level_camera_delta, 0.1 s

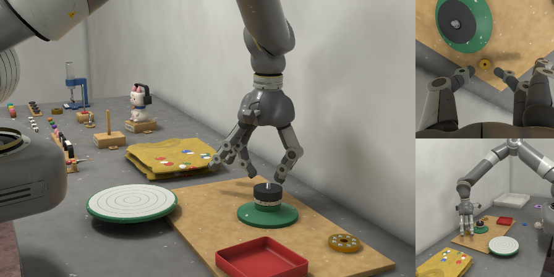R 118 381 1072, -1 100 1, -85 -1 52, 41, tips 0 -34 176, 30 110 169, 0 31 179, -30 104 172. Camera 453, 0 28 96, 100 1 0

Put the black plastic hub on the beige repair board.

R500467485500500500533t500484500i500511491m500517500r500517488
